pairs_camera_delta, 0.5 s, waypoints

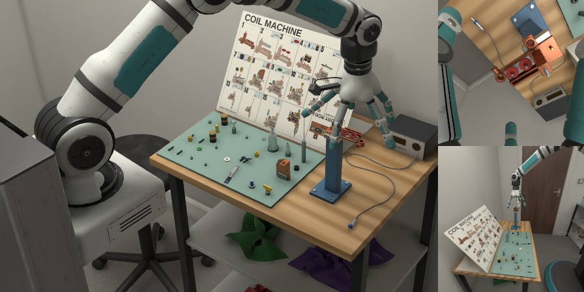R 310 -47 1629, 7 80 59, 64 -49 59, 158, tips 0 -89 147, 111 -36 131, 52 71 147, -52 71 147, -113 -36 129. Base. Camera 1162, -6 -80 -59

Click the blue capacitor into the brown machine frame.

position x=-4 y=-6 z=-3 rotation rx=-0.1 ry=-0.6 rz=-0.4 grip=-4 thumb thumb_x=+0 thumb_y=+7 thumb_z=+0 index index_x=+2 index_y=-1 index_z=-2 middle middle_x=-3 middle_y=-4 middle_z=+0 ring ring_x=+2 ring_y=-4 ring_z=+0 little little_x=+0 little_y=+0 little_z=+0 | base forward=+0 left=+0 turn_left=+0.0
